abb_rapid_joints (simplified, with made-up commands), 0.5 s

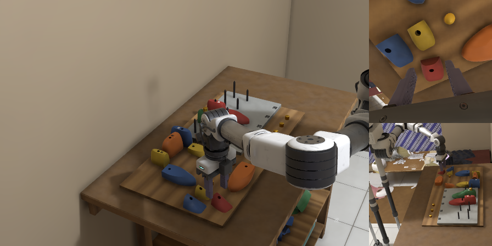R joints -80 103 101 123 85 74 -21, 618 143 61, 0 0 -100, -33 -94 0, 49. Torso joints 630. Base. Camera 199 1065 928, 41 -74 -54, -89 -46 -4
MoveAbsJ [-80.4,103.0,101.5,123.1,84.9,73.5,-21.4], v10, fine, tool0;
g_MoveTo 48.6;
Set_torso [629.7];
Set_base [0.0,0.0,0.0];

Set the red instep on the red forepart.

MoveAbsJ [-79.1,100.5,105.8,122.4,89.3,71.2,-22.5], v80, fine, tool0;
Set_base [-0.2,0.0,0.0];
